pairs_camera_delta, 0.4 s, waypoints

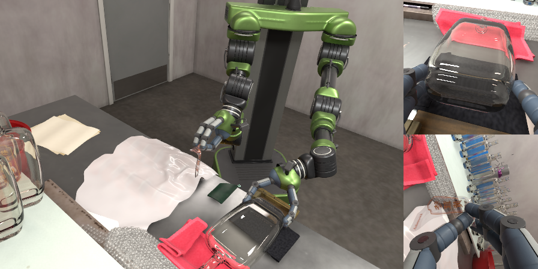R -1 27 807, -58 51 -63, -17 -84 -52, 0, tips 0 -5 146, 12 1 147, -12 5 148. L 178 205 804, -58 68 -46, -81 -38 46, 103, tips 0 60 146, 12 -59 147, -12 -60 147. Camera 1403, 7 -83 -55

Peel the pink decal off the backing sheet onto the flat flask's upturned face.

R: position x=+32 y=+0 z=-46 rotation rx=+0.2 ry=-10.5 rz=-0.8 thumb thumb_x=+0 thumb_y=+15 thumb_z=-8 index index_x=+0 index_y=-11 index_z=-6 middle middle_x=+0 middle_y=-14 middle_z=-6 | L: position x=+0 y=+0 z=+0 rotation rx=+0.0 ry=-0.1 rz=-0.1 grip=-15 thumb thumb_x=+0 thumb_y=-9 thumb_z=+1 index index_x=+0 index_y=+6 index_z=+2 middle middle_x=+0 middle_y=+10 middle_z=+2
